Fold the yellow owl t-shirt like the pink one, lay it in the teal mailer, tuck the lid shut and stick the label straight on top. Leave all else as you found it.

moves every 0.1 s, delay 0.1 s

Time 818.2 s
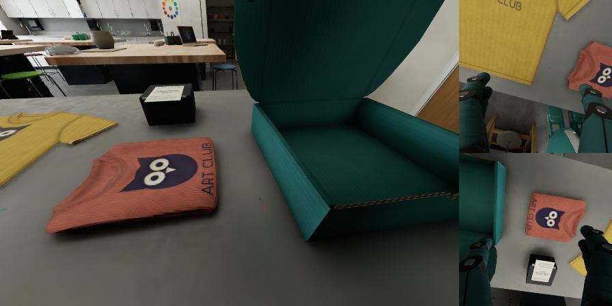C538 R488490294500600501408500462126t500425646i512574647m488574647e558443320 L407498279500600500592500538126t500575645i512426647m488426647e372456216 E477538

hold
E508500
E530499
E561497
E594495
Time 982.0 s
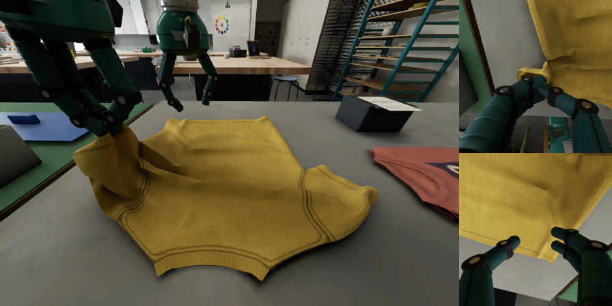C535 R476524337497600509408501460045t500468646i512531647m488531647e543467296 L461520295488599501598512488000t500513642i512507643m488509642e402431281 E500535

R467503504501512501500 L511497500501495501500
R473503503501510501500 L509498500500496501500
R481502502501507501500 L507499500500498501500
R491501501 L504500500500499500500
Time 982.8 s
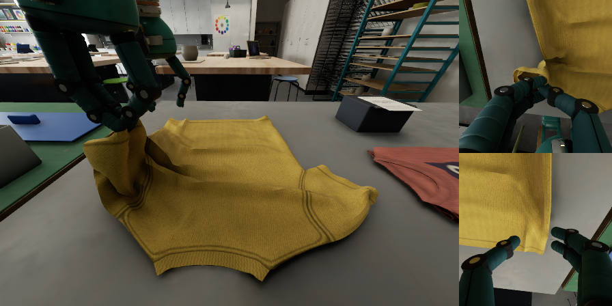C535 R463525339497599511403500476045t500468646i512531647m488531647e527467291 L465519295487599501599513493000t500513642i512507643m488509642e407430283 E500535

hold
R499501499500499500500 L503499499500498501500
R497502498500498500500 L507499499500496501500
R496504497500497500500 L511498499500493502500
R496505497500497500500 L514498499500491502500t500482491
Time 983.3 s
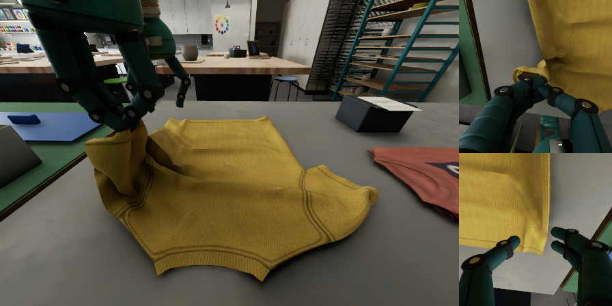C535 R463526338497599511403500474045t500468646i512531647m488531647e527467291 L467518295486599500599514496000t500513642i512507643m488509642e408430284 E500535

R496507496500497500500 L515499498500491502500
R497509496500497500500 L515500498500491502500
R498512496 L514500498500491502500
R498513497500498500500 L514500498500492502500
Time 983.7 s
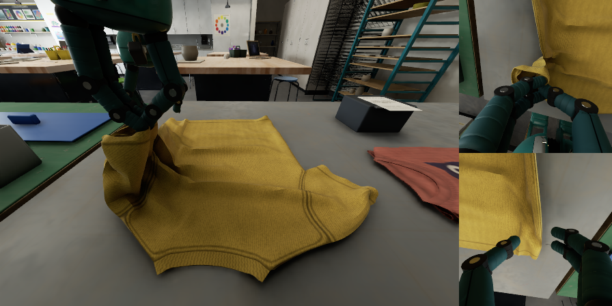C535 R461529337497599510405500470045t500468646i512531647m488531647e526469290 L473518294482598498598518510000t500513642i512507643m488509642e416429287 E500535

R498514497500498500500 L512501498500492502500
R499514498500498500500 L509501499500493501500
R500515498 L505500499500496501500
R500514499
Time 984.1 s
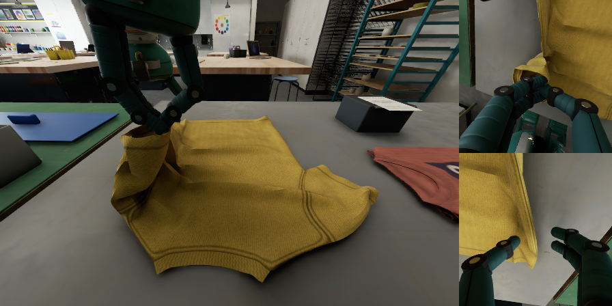C535 R460535335497599510406500467045t500468646i512531647m488531647e526472290 L478518293480598496596520521000t500513642i512507643m488509642e422430290 E500535

R500509499
hold
hold
hold
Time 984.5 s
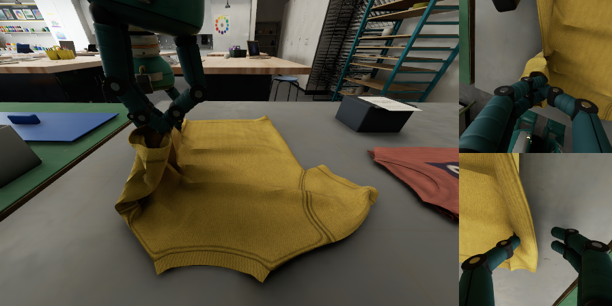C535 R461539335497599510406500467045t500468646i512531647m488531647e526475289 L478518293480598496595521522000t500513642i512507643m488509642e423429290 E500535

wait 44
R501502501 L500500499503500500500
R501504502 L501501498506500501500e507491498
R501506502 L501501498507500502500
R502505502 L502500498507501502500
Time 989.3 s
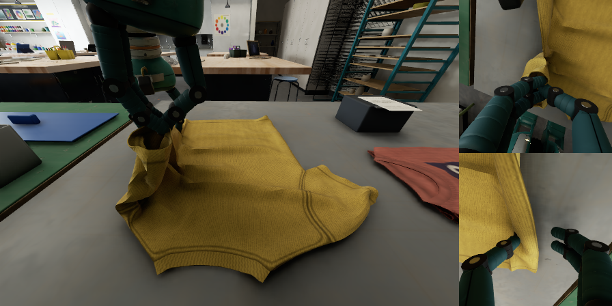C535 R461540336497599510406500467045t500468646i512531647m488531647e526475289 L478518293479598500595521523000t500513642i512507643m488509642e424428289 E500535

R502505502 L501500499507501502500
R501505501 L501500499506501501500
L500500499504500501500
R500501500
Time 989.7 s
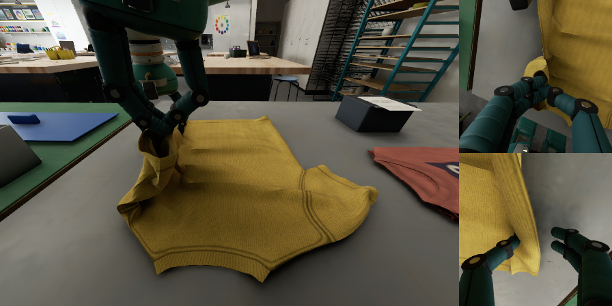C535 R461542336497599510406500467045t500468646i512531647m488531647e525476289 L479518293477597510595521524000t500513642i512507643m488509642e428425289 E500535

hold
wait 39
Rt500505500i500495500m500495500
R501500501
Rt500505500i500495500m500495500
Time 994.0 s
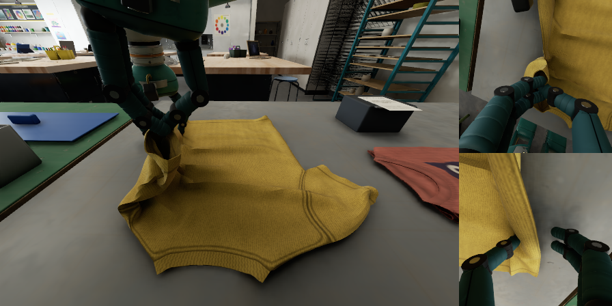C535 R461542336497599510406500467044t500469646i512530647m488531647e525476289 L479518293476596511595521525000t500513642i512507643m488509642e428425289 E500535

R502500501t500505500i500495500m500495500
Rt500505500i500495500m500495500
R501500500t500505500i500495500m500495500
R501500500t500505500i500495500m500495500
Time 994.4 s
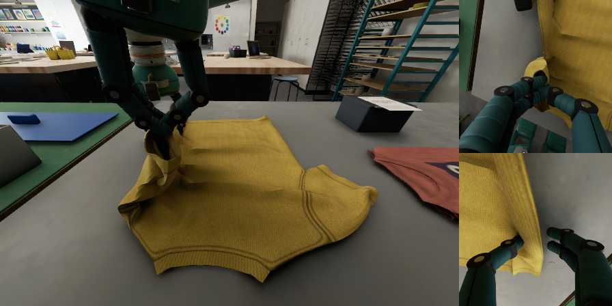C535 R462542337497599510406500467031t500476646i512524647m488524647e526476289 L479518293476596511595521525000t500513642i512507643m488509642e428425289 E500535

R502500501t500505500i500495500m500495500
Rt500505500i500495500m500495500
Rt500505500i500495500m500495500
R501500500t500505500i500495500m500495500
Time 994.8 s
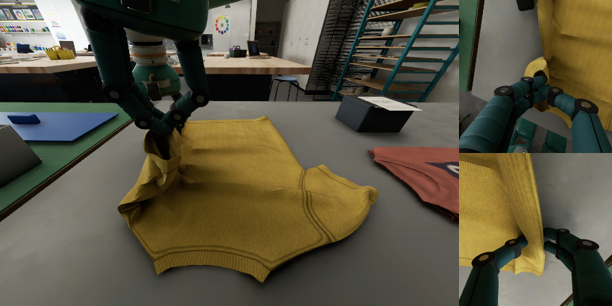C535 R463542337497599510406500467019t500482646i512518647m488518647e526476289 L479518293476596511595521525000t500513642i512507643m488509642e428425289 E500535

Rt500505500i500495500m500495500
R502500501t500505500i500495500m500495500
Rt500505500i500495500m500495500
Rt500505500i500495500m500495500
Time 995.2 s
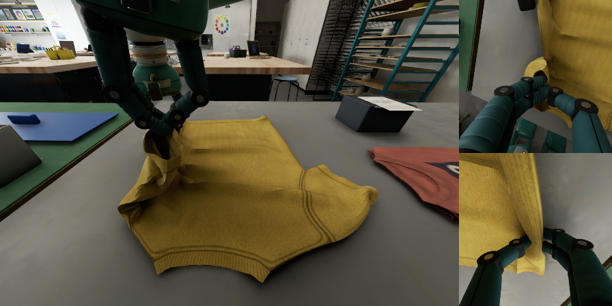C535 R463542337497599510406500467008t500487646i512512647m488513647e527476289 L479518293476596511595521525000t500513642i512507643m488509642e428425289 E500535

Rt500505500i500495500m500494500
Rt500505500i500495500m500494500
Rt500506500i500495500m500494500
Rt500507499i500494499m500493499
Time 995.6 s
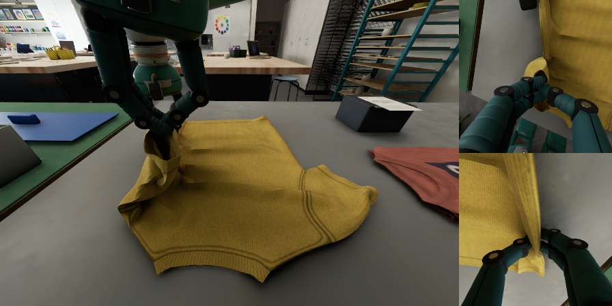C535 R463542337497599510406500467000t500492647i512507647m488508648e527476290 L479518293476596511595521525000t500513642i512507643m488509642e428425289 E500535

Rt500503498i500493499m500492498
Rt500510495i500493497m500491496
Rt500521489i500485493m500483492
Rt500531482i500478488m500476487
Rt500532480i500477487m500475486
hold
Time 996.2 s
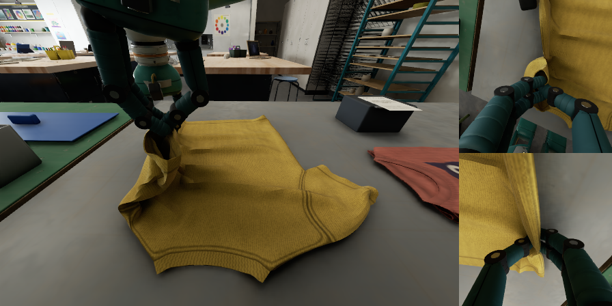C535 R463542337497599510406500467000t500494646i512505647m488506648e527476289 L479518293476596511595521525000t500513642i512507643m488509642e428425289 E500535

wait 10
R501499500499501502500 L502501500
R503497501498501504500 L505501500500499501500
R505495502497502506500e516498507 L507501500500498501500
R505494502496503508500 L509502500499497502500
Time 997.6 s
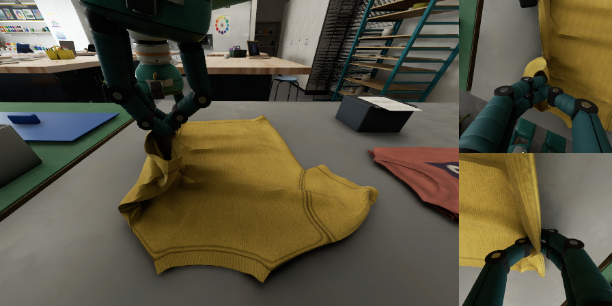C535 R464541337493599508405496468000t500494646i512505647m488506648e531476291 L480519293475596511594522525000t500513642i512507643m488509642e431425290 E500535

R505494502496502509500 L509503500499496502500
R505495501496502509500 L509503500500496502500
R506495502496503509500 L508502500500497502500
R506496501496503509500 L508503500500497501500
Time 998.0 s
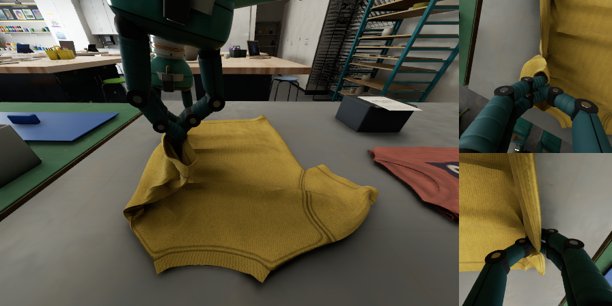C535 R466539338482598504406484472000t500494646i512505647m488506648e538477293 L483519292472596509592524530000t500513642i512507643m488509642e435426291 E500535

R506497502496502508500 L508504500499497501500
R505498502496502508500 L508503501499497502500
R505499501496502509500 L508503501499497502500
R507500501496502509500 L508504500499497502500
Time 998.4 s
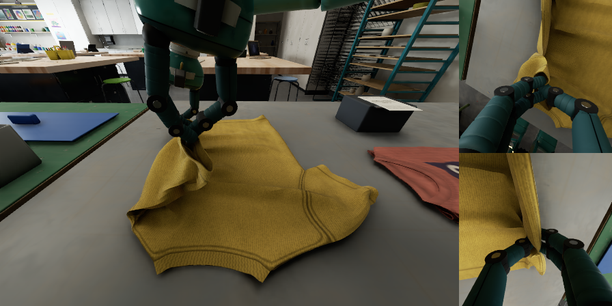C535 R468537339468595498408468477000t500494646i512505647m488506648e548481295 L487521293469595506590527534000t500513642i512507643m488509642e442429292 E500535

R506500501497502509500 L508504500499498502500
R506501501497502509500 L507504501499498501500
R506501501497502510500 L507505501499498501500
R506501501497502509500 L507505500498498502500
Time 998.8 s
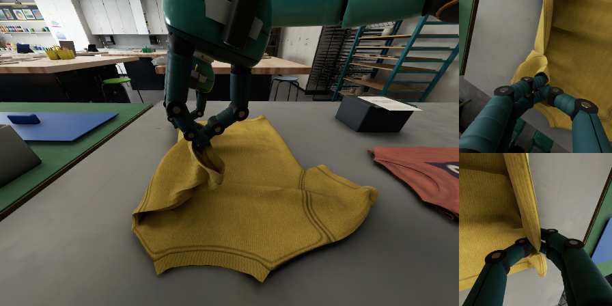C535 R470537339455589495413455482000t500494646i512505647m488506648e556486294 L490523293467594503588530537000t500513642i512507643m488509642e446431293 E500535

R506501501498502509500 L507505500498498502500
R506501500497502510500 L507505501499498502500
R506501501497502509500 L506505501499498502500
R506501501497502509500 L506506500498498502500
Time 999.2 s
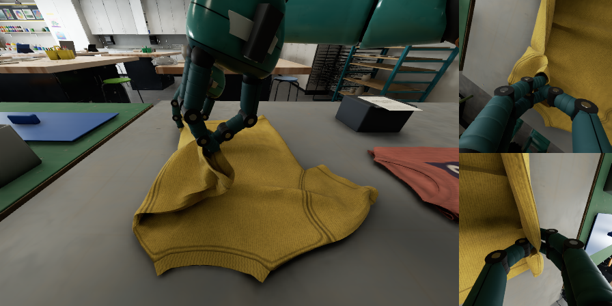C535 R473537339443582493420442486000t500494646i512505647m488506648e562491292 L493525293464593500586534539000t500513642i512507643m488509642e451434293 E500535

R506502500498502509500 L506506500498498501500
R506502500498502509500 L506506501499498501500
R505501500498502507500 L505504501499498501500
R504501501498502505500 L503503500499498501500
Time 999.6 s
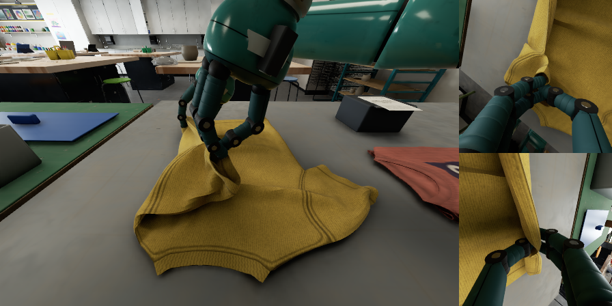C535 R475538339432573492427432491000t500494646i512505647m488506648e568496290 L496527293462592496584536540000t500513642i512507643m488509642e454437294 E500535

R502500500499501503500 L502502500
Re502498500
R500500500
hold
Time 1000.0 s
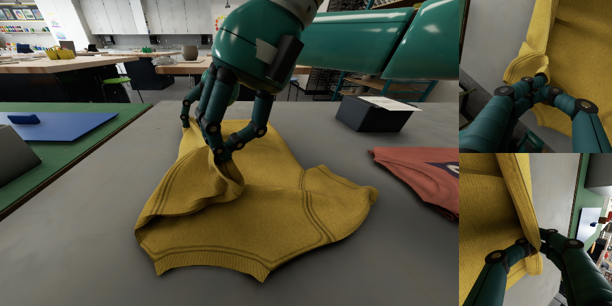C535 R476538339430571492430429493000t500494646i512505647m488506648e569497289 L497528293461592495583537541000t500513642i512507643m488509642e455438294 E500535

hold
hold
hold
hold
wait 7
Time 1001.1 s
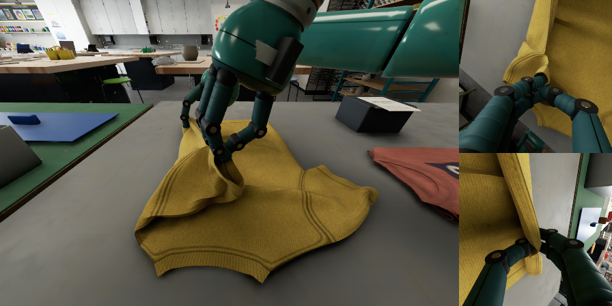C535 R476538340430571492430429493000t500494646i512505647m488506648e569497289 L497528293461592495583537541000t500513642i512507643m488509642e455438294 E500535

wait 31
R500501500500500501500 L501502500
L503504501501500501500
R501501500500500502500 L504506501
R502501501500501503500 L505508502501499501500
R502502501499501504500 L505509502
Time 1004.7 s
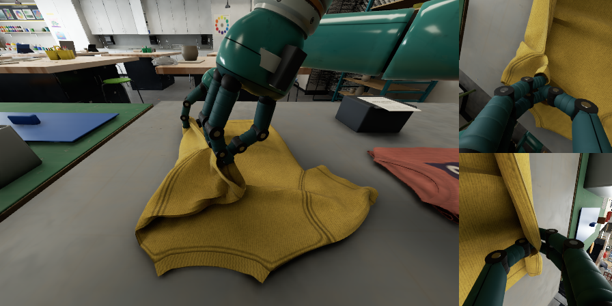C535 R476538340428569492431428492000t500494646i512505647m488506648e569497289 L498530293460592496583538542000t500513642i512507643m488509642e457439294 E500535

R502502500499500504500 L505509502501499500500
R501502500500500503500 L505509502502499500500
R501502501500501503500 L504510501
R501502501500501504500 L504509501
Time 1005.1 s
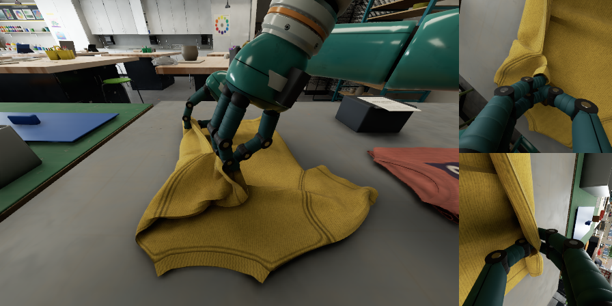C535 R476539340425565493435424494000t500494646i512505647m488506648e570500288 L500534294460592497582537544000t500513642i512507643m488509642e460442294 E500535

R502502500499500504500 L504509502500499500500
R501502500499500504500 L503510502
R501502501500500503500 L503510502500499500500
R501502500500500503500 L502508501
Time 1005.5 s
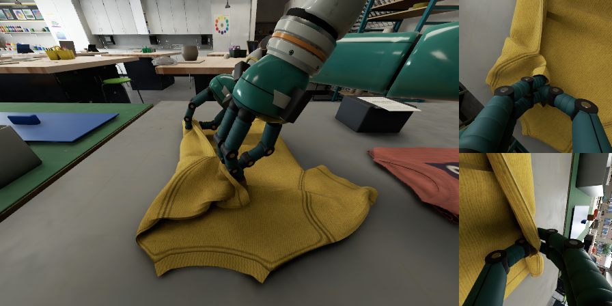C535 R477540340421561493439421495000t500494646i512505647m488506648e571502286 L501538295460591497581537545000t500513642i512507643m488509642e462445294 E500535

L502505501
L501503501
hold
hold
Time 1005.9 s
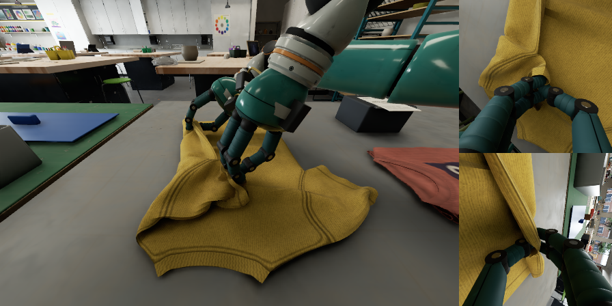C535 R477540340419559493441419495000t500494646i512505647m488506648e571504286 L502541295460591497581538545000t500513642i512507643m488509642e463448294 E500535

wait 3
R501499501t500526483i500481489m500479488 L501499500t500485493i500510493m500507495
R503497501t500509492i500495495m500494494 L503499501t500495498i500494499m500492501
R506496501t500489498i500512499m500511498 L504498502t500507502i500477503m500478504
R508496500t500482500i500518500m500517500 L505497502t500512504i500472504m500472505
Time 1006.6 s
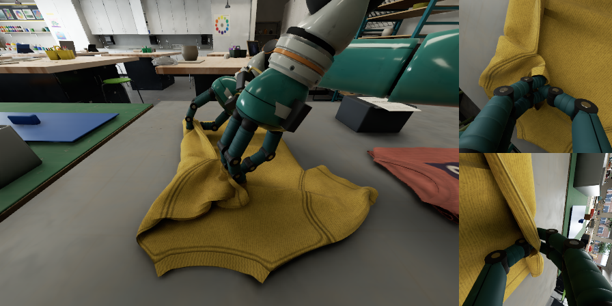C535 R478539340420559493441419495000t500494646i512505647m488506647e572503286 L503540296460591497581537545000t500512642i512505643m488508642e464448294 E500535

R509497500501501500500t500480501i500520501m500519501 L504497501t500515504i500473503m500472504
R510498501t500488501i500512501m500511501 L503497501t500508502i500485501m500482502
R510498500t500496500i500504500m500504500 L503497501t500502500i500495500m500492500
R511499500500501501500 L503497501m500498500
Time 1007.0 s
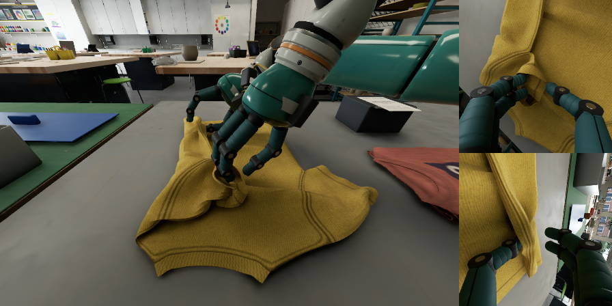C535 R482538341420559494441419494031t500475645i512523646m488523647e575503285 L504539296460591497581537545029t500525645i512477647m488479646e464447294 E500535

R511499500t500501500 L502497501
R510499500501501500500 L501497501
R509498501501501499500 L501497501
R510498501501501499500 L500496501500499499500
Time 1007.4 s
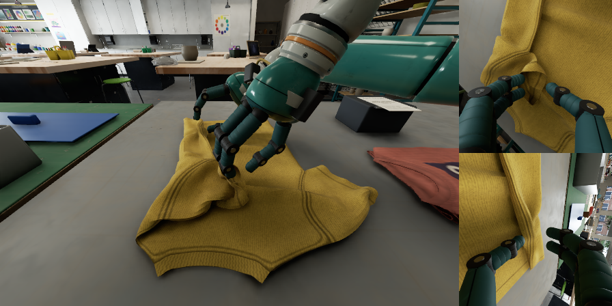C535 R486537341419559495442419495031t500475645i512524646m488524647e579504284 L505538297460591497581537545030t500524645i512477647m488477646e465447293 E500535

R510497501502501497500 L500495501500499498500
R509497502502501496500 L500495500501500497500
R508496503502501495500 L499494500501500496500
R508496503503500495500 L499494501500499496500
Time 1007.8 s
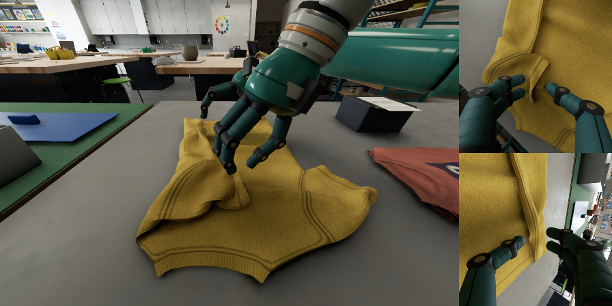C535 R491536341422562499438422494031t500476645i512524646m488524647e584502283 L505536297463593497582534546030t500524645i512477647m488477646e462444294 E500535

R509496503503500495500 L499494501500499497500
R508495503502501495500e508489504 L499494500500500497500e494491500
R508494503502501495500 L499493500501500497500
R508494503503501495500 L498493501501499497500
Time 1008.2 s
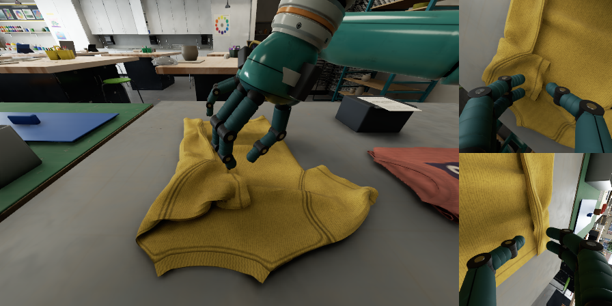C535 R495534343427568502432427491031t500476645i512524646m488524647e587497285 L505532297468595497583530546030t500524645i512477647m488477646e459441294 E500535

R507493504503501495500 L499492501500500496500
R506495504502500495500 L498492500500500496500
R506495504502500495500 L498492500500499497500
R507493505503501496500 L498492500500499497500
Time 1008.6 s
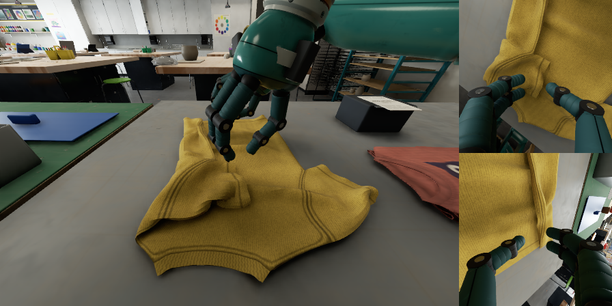C535 R497532344432573505427432489031t500476645i512524646m488524647e588494286 L505529297472596498585525547030t500524645i512477647m488477646e455439294 E500535

R507493505503501496500 L498492500501500497500
R506494505502501495500 L498492500501500497500
R505493505502501495500 L497492500500500497500
R505493505502501496500 L497492500500499497500
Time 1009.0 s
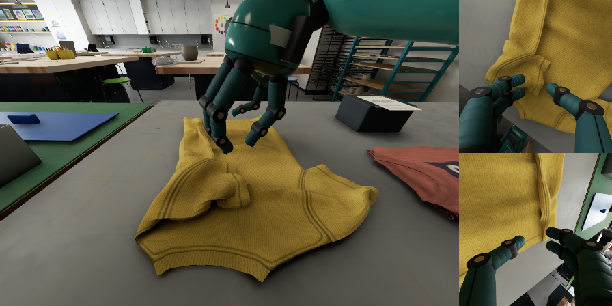C535 R501529347438578509422439488031t500476645i512524646m488524647e589489287 L504525297478597499585520548030t500524645i512477647m488477646e450435294 E500535

R504495503502500497500 L498493500500499497500
R503496502501500498500 L498495500
R502498502
L500499500
